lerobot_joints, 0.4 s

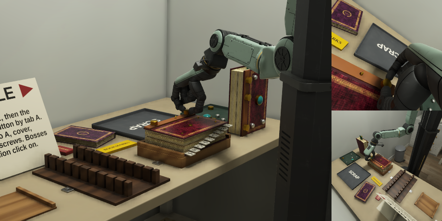R joints -14 -1 96 13 -60 -21, 537 169 90, 0 0 -100, 85 53 0, 7, tips 22 38 128, 24 73 131, 8 54 76, -13 52 68. Torso joints 823. Base. Camera -1068 545 535, 95 -18 -26, -18 -98 1
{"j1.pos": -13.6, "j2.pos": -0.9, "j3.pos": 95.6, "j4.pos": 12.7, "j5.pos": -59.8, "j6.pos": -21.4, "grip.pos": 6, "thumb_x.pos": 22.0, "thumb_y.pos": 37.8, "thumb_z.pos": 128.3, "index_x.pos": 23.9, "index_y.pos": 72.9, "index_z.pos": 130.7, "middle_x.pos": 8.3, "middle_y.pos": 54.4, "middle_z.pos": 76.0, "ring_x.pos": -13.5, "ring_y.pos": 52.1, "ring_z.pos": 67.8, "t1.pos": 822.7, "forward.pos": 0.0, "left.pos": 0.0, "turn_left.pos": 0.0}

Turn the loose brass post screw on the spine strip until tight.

{"j1.pos": -21.1, "j2.pos": -2.6, "j3.pos": 97.3, "j4.pos": -8.6, "j5.pos": -58.9, "j6.pos": 14.7, "grip.pos": 0, "thumb_x.pos": 23.1, "thumb_y.pos": 45.5, "thumb_z.pos": 125.3, "index_x.pos": 25.2, "index_y.pos": 64.9, "index_z.pos": 127.2, "middle_x.pos": 8.3, "middle_y.pos": 53.6, "middle_z.pos": 76.5, "ring_x.pos": -13.5, "ring_y.pos": 52.2, "ring_z.pos": 67.8, "t1.pos": 822.7, "forward.pos": 0.1, "left.pos": 0.0, "turn_left.pos": 0.0}
